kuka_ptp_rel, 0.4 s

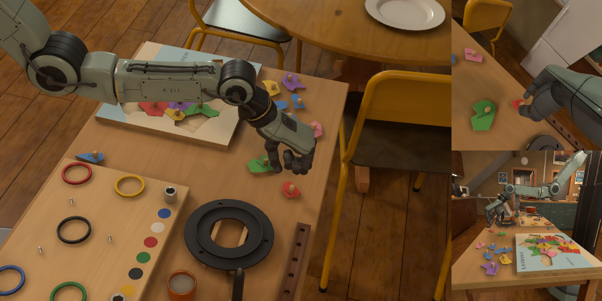R joints 0 32 62 -1 -58 1, 794 19 70, -1 -1 -100, 100 -1 -1, 8, tips 20 37 149, 21 76 150, 8 52 90, -14 49 80. Torso joints 682. Base. Camera 690 -954 1019, -2 73 -68, 100 7 4

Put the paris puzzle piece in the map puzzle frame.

PTP_REL {A1 1.85, A2 3.26, A3 -8.42, A4 4.77, A5 4.91, A6 -7.54}
GRIP(8.3)
